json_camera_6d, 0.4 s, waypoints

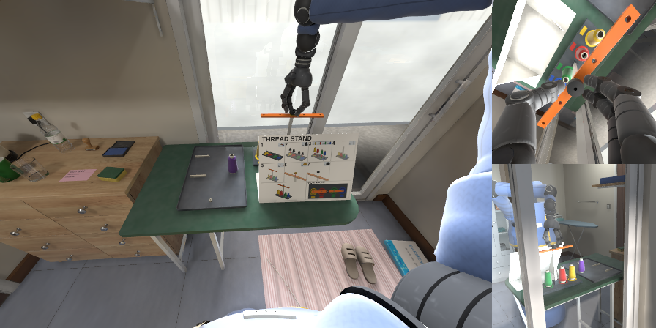R 221 -252 764, 0 74 67, -54 -57 62, 32, tips 0 -28 177, 15 26 178, -15 27 179. Base. Camera 638, 0 -73 -68
{"arm": {"position": [0.221, -0.252, 0.764], "rotation": [-0.842, 0.364, -0.397, -0.539, -0.568, 0.622], "gripper": 0.032, "thumb": [0.000, -0.028, 0.177], "index": [0.015, 0.026, 0.178], "middle": [-0.015, 0.027, 0.179]}, "base": [0.000, 0.000, 0.000]}

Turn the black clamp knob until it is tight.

{"arm": {"position": [0.223, -0.254, 0.765], "rotation": [-0.209, 0.661, -0.721, -0.978, -0.141, 0.154], "gripper": 0.031, "thumb": [0.000, -0.028, 0.177], "index": [0.015, 0.026, 0.178], "middle": [-0.015, 0.027, 0.178]}, "base": [0.000, 0.000, -0.001]}
